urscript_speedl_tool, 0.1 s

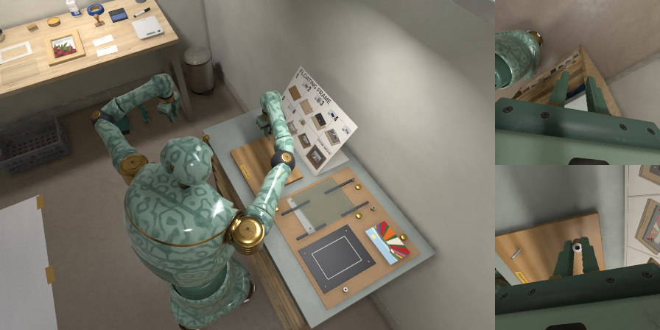R 75 1123 909, -1 100 -1, 90 2 44, 14. L -374 1076 974, 1 100 1, 36 -1 93, 28. Base. Camera 1201, -2 84 55, 100 2 0

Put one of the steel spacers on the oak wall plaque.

speedl(in_tool([-0.032, 0.021, 0.015, 0.00, 0.00, 0.00]), a=5) # right
rq_move(255) # right
speedl(in_tool([0.000, 0.000, 0.000, 0.00, 0.00, 0.00]), a=5) # left
rq_move(191) # left
set_base([0.000, 0.000, 0.00])
